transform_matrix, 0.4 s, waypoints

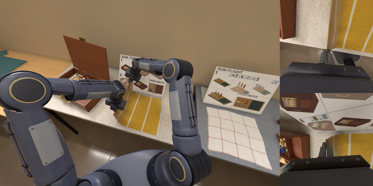R 676 -92 150, 28 27 -92, -47 -80 -38, 2. L 444 44 150, 11 18 -98, -49 -85 -21, 2. Base. Head -14 50. Camera 49 -19 764, 62 -15 -77, -24 -97 0
right matrix: 0.839 -0.466 0.280 0.676 -0.535 -0.800 0.273 -0.092 0.097 -0.379 -0.920 0.150; gripper: 0.002
left matrix: 0.865 -0.489 0.110 0.444 -0.502 -0.846 0.181 0.044 0.005 -0.212 -0.977 0.150; gripper: 0.002
base: 0.000 0.000 0.000
head: -0.243 0.873

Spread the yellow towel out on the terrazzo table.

right matrix: 0.860 -0.497 0.114 0.623 -0.510 -0.846 0.155 -0.182 0.019 -0.192 -0.981 0.180; gripper: 0.000
left matrix: 0.865 -0.502 0.020 0.393 -0.502 -0.864 0.035 -0.036 0.000 -0.040 -0.999 0.170; gripper: 0.000
base: 0.000 -0.001 0.000
